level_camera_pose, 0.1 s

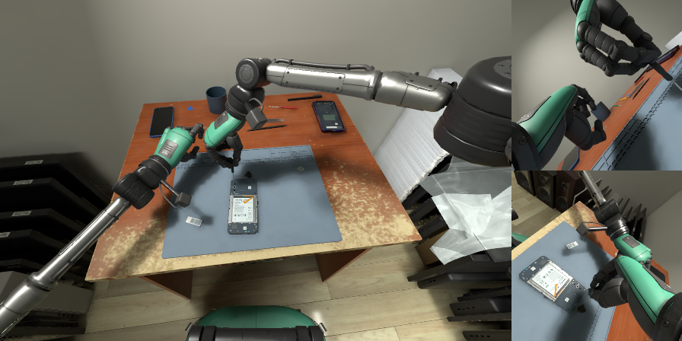R -63 409 333, 18 98 -6, -97 17 -15, 0, tips 16 37 124, 21 50 122, 4 48 119, -9 33 67, -19 34 62. L -160 434 430, 24 63 73, -37 76 -53, 10, tips 17 -29 107, 18 -65 108, 7 -44 74, -10 -41 65, -21 -40 59. Base. Head 0 44. Camera 1259, 0 80 60, 100 0 0
R484602333518598494403517485000t500500500i500500500m500500500r500500500l500500500 L460608358524563573463576447010t500500500i500500500m500500500r500500500l500500500 B500500500 E500500

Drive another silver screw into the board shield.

R485603333519598504421518441000t500507498i500497499m501498499r500499501 L460608358524563573463576446010
